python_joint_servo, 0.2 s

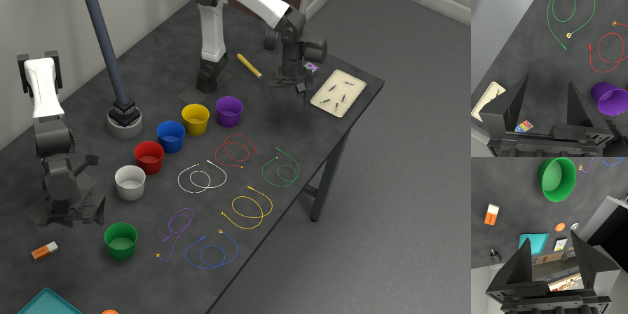R joints -34 -27 118 65 82 26, 256 -379 161, 42 -11 -90, 79 54 30, 75. L joints -14 -8 117 60 81 113, 365 308 116, 22 -11 -97, -79 -60 -11, 75. Camera 981 -938 1457, -35 56 -76, 78 62 10
right.servo_j([-0.592, -0.476, 2.062, 1.134, 1.428, 0.458])
right.gripper.move(0.075)
left.servo_j([-0.247, -0.134, 2.036, 1.051, 1.411, 1.979])
left.gripper.move(0.075)

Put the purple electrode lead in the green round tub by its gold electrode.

right.servo_j([-0.552, -0.481, 2.067, 1.113, 1.430, 0.455])
right.gripper.move(0.061)
